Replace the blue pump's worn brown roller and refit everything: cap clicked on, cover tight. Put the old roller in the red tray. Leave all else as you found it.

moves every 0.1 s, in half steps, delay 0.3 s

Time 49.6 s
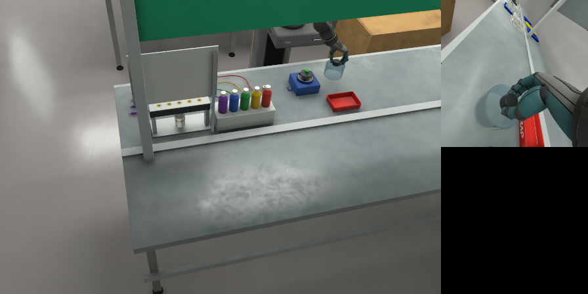C548 R639786644500600501598500478024t513519605i521556606m506556606e586688701

hold
R498500501
hold
hold
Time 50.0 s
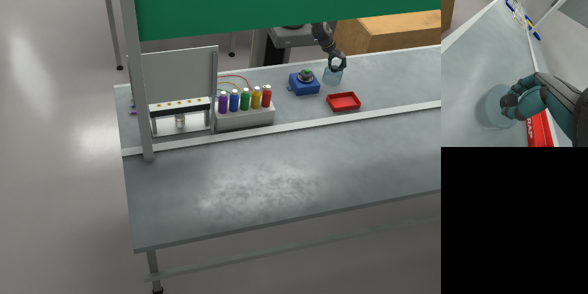C548 R639793644500600500598500478024t513519605i521556606m506556606e583692695

hold
R500500500500502500500t501507499i499496499m500497499
R499498498500504500500t501500500i500499500m500499500
Rt500499500i500501500m500501500
R499496498500498500500t500499500i500502500m500502500
R500488500t500499500i500502500m500503500
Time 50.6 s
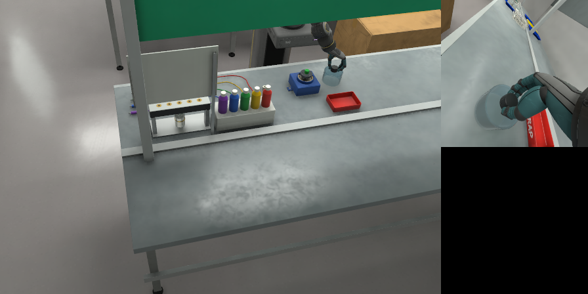C548 R639793644500600500597500477025t513518605i521556606m506557606e583692695

R500478500t500498500i500503500m500503500
R500470500t500493499i499510499m500508499
R500470500t500490499i499512499m500511499
Rt500493500
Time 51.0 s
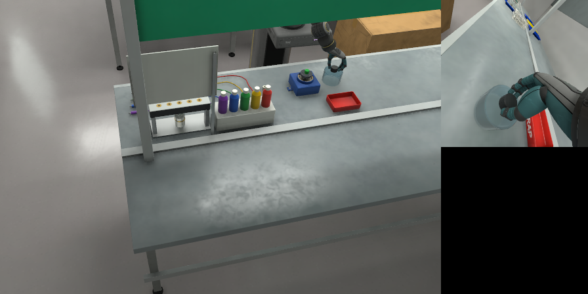C548 R639792644500600500597500478030t513516605i521559606m506559606e583692696

R500490500t500497500
Ri500501500
hold
hold
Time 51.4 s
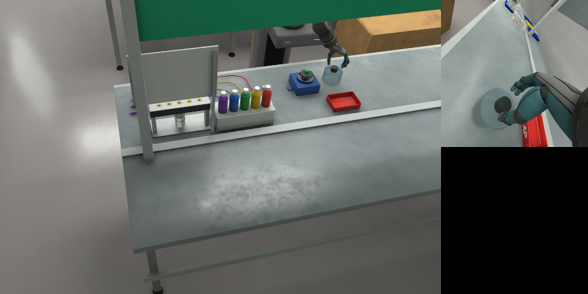C548 R639787644500600500598500478050t513508604i520570605m506570605e585689699

R495484497500504500500t500503500i500497500m500498500
R484468492500510500500t500505500i500498500
R454456481500526500500t500502500i500498500
R423458467500544500500t500504500i500498500m500498500
R393470455502564499500t500499500i500499500m500499500
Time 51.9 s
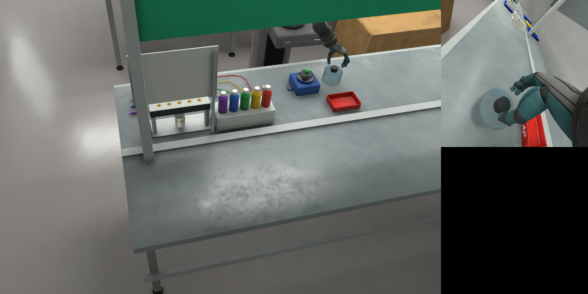C548 R639786644500600500597500477048t513509604i520569605m506570605e585689700

R378484449502574499500t500499500
R375496449500576500500
R383504453500570500500
R409508463498554501500
